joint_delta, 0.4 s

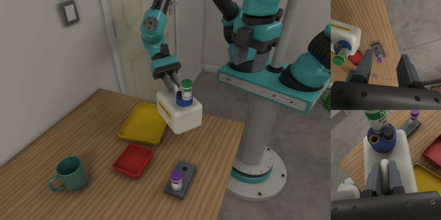R joints -4 33 98 49 39 -106, 636 -115 200, 27 75 -60, 94 -33 1, 15. L joints -25 27 91 -19 71 -160, 599 123 346, 0 0 -100, 22 98 0, 46. Camera 1104 337 606, -54 -57 -62, -70 71 -6

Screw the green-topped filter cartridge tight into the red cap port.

R547475525571393511486
